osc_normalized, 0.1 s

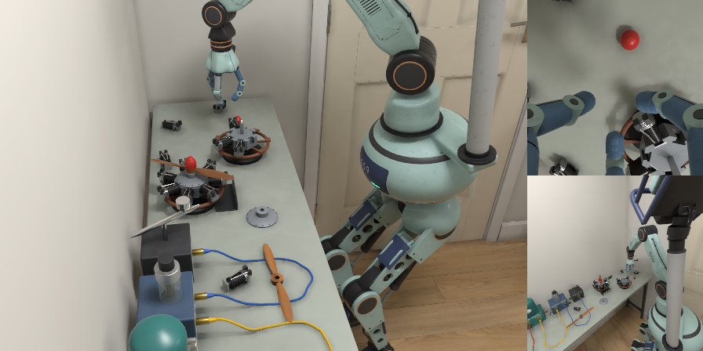R 381 -295 915, 0 1 -100, -44 90 1, 41, tips 0 -29 146, 25 15 146, -24 14 146. Base. Camera 762 1075 1618, -28 -77 -57, -94 35 0

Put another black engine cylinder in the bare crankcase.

[-0.016, -0.165, -0.052, 0.001, 0.002, -0.021, 0.42, 0.000, 0.000, 0.000, 0.000, 0.000, 0.000, 0.000, 0.000, 0.000, 0.000, 0.000, 0.000]
